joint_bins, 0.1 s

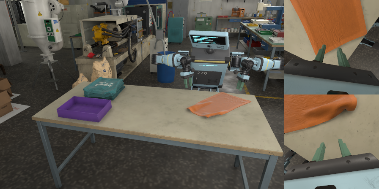R joints 138 44 -89 110 99 -84 16, 515 -159 134, 16 18 -97, 77 -64 1, 43. L joints 137 68 -90 134 98 -84 -9, 408 247 98, 14 -15 -98, -96 -25 -10, 37. Torso joints 296. Base. Camera 2094 -105 788, -87 -25 -43, -26 96 -3

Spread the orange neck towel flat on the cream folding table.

127 125 127 120 126 127 109 100 129 125 128 132 128 127 143 85 129 128 128 128
